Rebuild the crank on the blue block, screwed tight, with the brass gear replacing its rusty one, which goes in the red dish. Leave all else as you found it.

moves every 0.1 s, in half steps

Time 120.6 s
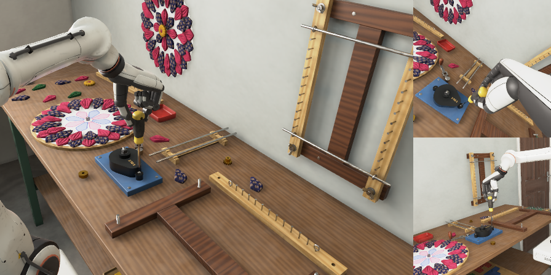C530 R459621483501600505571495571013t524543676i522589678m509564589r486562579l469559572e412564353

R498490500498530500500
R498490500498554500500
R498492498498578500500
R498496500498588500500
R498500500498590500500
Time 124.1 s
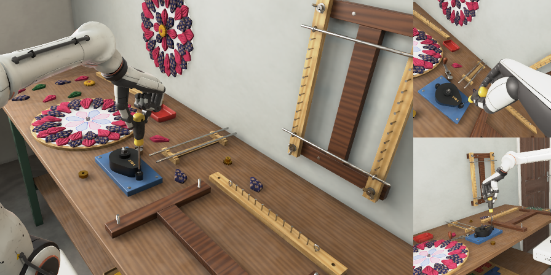C530 R459623483500600505564496577013t524543676i522589678m509564589r486562579l469559572e411564352

R500498498500506500500
R500492498500512500500
R500486500500512500500
R500484498500512500500
R500486498498518500500
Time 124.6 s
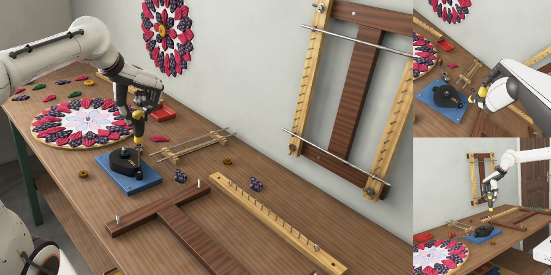C530 R459621483501600506572496569013t524543676i522589678m509564589r486562579l469559572e412564353

R498490498498530500500
R498492500498554500500
R498492498498576500500
R498496500498586500500
R498500500496590499500
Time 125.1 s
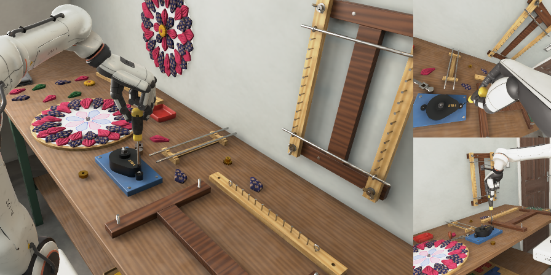C530 R459619483504600505599496514013t524543676i522589678m509564589r486562579l469559572e417562364

R498504500496590499500
R498506500496588501500
R498508500496588501500
R500508500496582501500
R500508500496558501500
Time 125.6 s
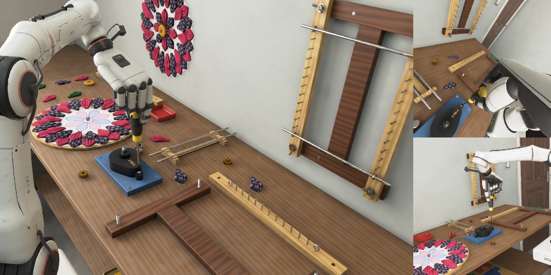C530 R458620483506600501579496439013t524543676i522589678m509564589r486562579l469559572e419563393

R500506500495530503500
hold
R503500496498502500500
R501498496500500500500
hold
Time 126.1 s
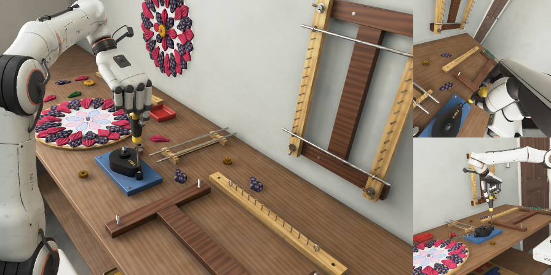C530 R458621483505600499574496433013t524543676i522589678m509564589r486562579l469559572e420564398

hold
R500500498
R502504498
R503506496
R501506496
R500506498500500500500
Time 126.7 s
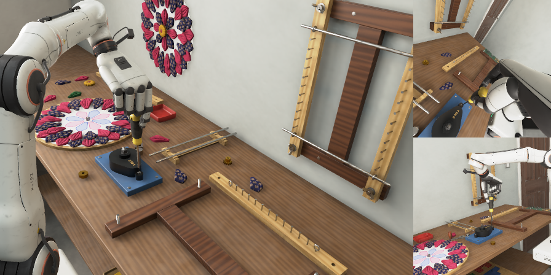C530 R458622483505600499574496433013t524543676i522589678m509564589r486562579l469559572e420564398

R500508498500496500500
R500506498500468500500
R501502496500436500500
R501504496500418500500
R500504498502408500500
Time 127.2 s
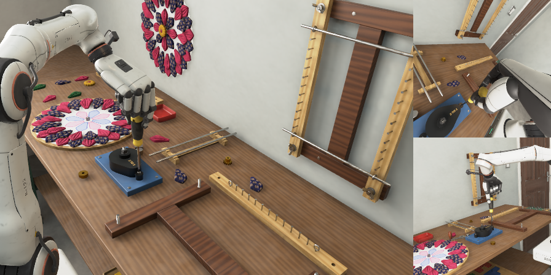C530 R459623483505600500595495468013t524543676i522589678m509564589r486562579l469559572e418561385

R500504498502404500500
R500504498504404501500
R500506498504406501500
R502504498504418501500
R503506496504430501500
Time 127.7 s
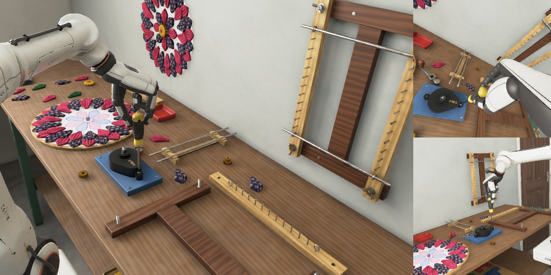C530 R459623483502600503586497550013t524543676i522589678m509564589r486562579l469559572e416562358

R502506498504436501500
R502504498504454501500
R502504498504478501500
hold
hold
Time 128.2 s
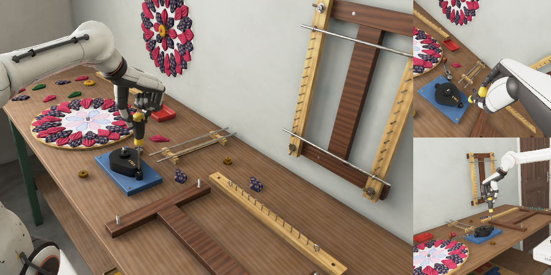C530 R459623484501600505564496576013t524543676i522589678m509564589r486562579l469559572e411564353

R500498498500506500500
R500492498500510500500
R500486498500512500500
R500482498500512500500
R500486498500518500500
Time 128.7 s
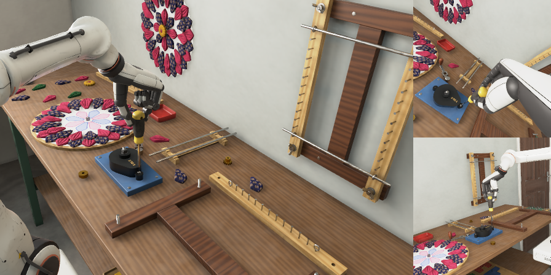C530 R459621483501600505570496571013t524543676i522589678m509564589r486562579l469559572e412564353

R498490498498530500500
R498492498498554500500
R498492500498578500500
R498496500498588500500
R498502500496590499500
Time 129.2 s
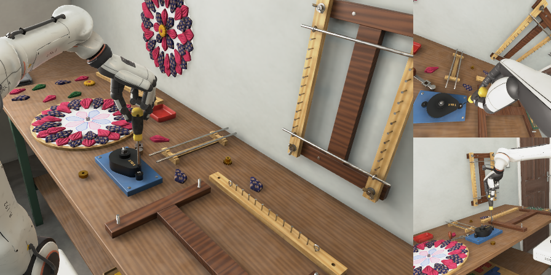C530 R459619483504600505597496522013t524543676i522589678m509564589r486562579l469559572e417561364

R498506500496588501500
R498506500496588501500
R498506500496586501500
R500508500496582501500
R500508500496558501500
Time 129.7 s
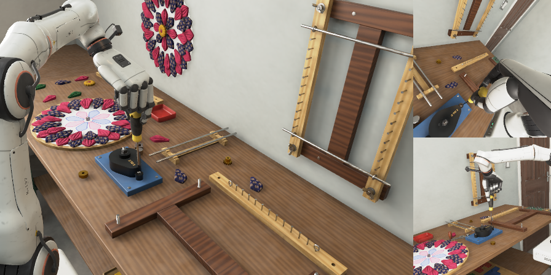C530 R458620483506600501583496444013t524543676i522589678m509564589r486562579l469559572e419563393

R500506500496530501500
R501502496498512502500
R503500496498504502500t504536486
hold
R500498498
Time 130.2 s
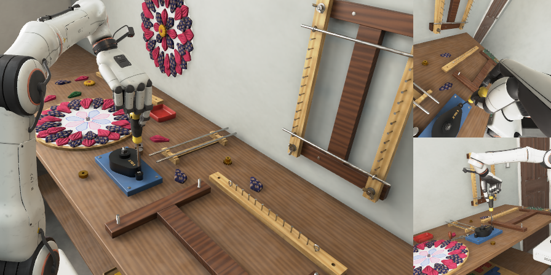C530 R458621483505600499574496433013t524543676i522589678m509564589r486562579l469559572e420564399

hold
R500500498
R500502498
R501506496
R501506496
R500508498
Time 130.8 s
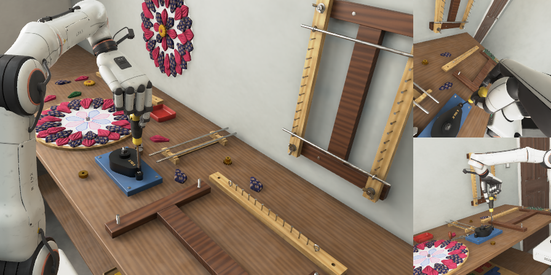C530 R458622483505600499574495433013t524543676i522589678m509564589r486562579l469559572e420564399

R500508498502496500500
R500506498502468500500
R499502496502436500500
R499504496502418500500
R500504498502408500500
